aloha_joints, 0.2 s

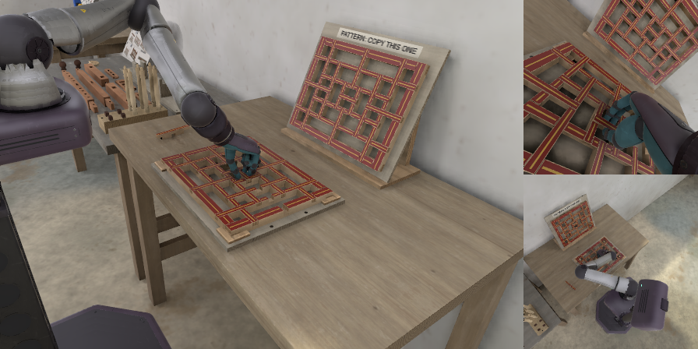R joints -30 86 -60 119 -36 -67 72, 482 -124 855, 3 -1 -100, 100 -4 3, 9, tips 14 34 124, 24 58 125, 6 59 125, -10 42 56, -22 42 51. Torso joints 782. Base. Camera -8 -886 1377, 51 70 -50, 82 -57 3
[-0.522, 1.494, -1.047, 2.073, -0.623, -1.175, 1.260, 0.10, 0.014, 0.034, 0.124, 0.024, 0.058, 0.125, 0.006, 0.059, 0.125, -0.010, 0.042, 0.056, -0.022, 0.042, 0.051, 0.782, 0.000, 0.000, 0.000]

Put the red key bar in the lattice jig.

[-0.520, 1.499, -1.042, 2.070, -0.615, -1.175, 1.255, 0.00, 0.015, 0.041, 0.122, 0.023, 0.055, 0.124, 0.006, 0.055, 0.124, -0.010, 0.042, 0.056, -0.022, 0.042, 0.051, 0.782, 0.000, 0.000, 0.000]
